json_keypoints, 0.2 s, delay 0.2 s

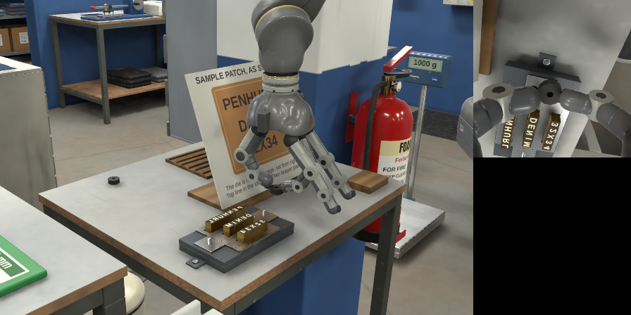R 445 -80 74, -2 0 -100, -91 41 1, 17, tips 0 -23 158, 30 118 163, 0 17 160, -30 115 165. Base. Camera 418 760 446, 11 -93 -35, -99 -12 1
{"arm": {"points": [446.7, -80.1, 193.7, 461.7, -88.0, 73.4, 428.0, -73.0, 73.9], "thumb": [0.0, -23.0, 157.9], "index": [30.3, 117.8, 163.1], "middle": [0.0, 17.2, 159.8], "ring": [-30.3, 114.8, 165.1]}, "base": [0.0, 0.0, 0.000]}

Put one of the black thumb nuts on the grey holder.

{"arm": {"points": [465.2, -64.1, 174.6, 473.7, -68.5, 54.5, 453.1, -60.7, 54.7], "thumb": [0.0, -21.5, 156.8], "index": [30.3, 119.1, 162.2], "middle": [0.0, 14.1, 158.7], "ring": [-30.3, 114.7, 165.2]}, "base": [0.2, 0.0, 0.000]}
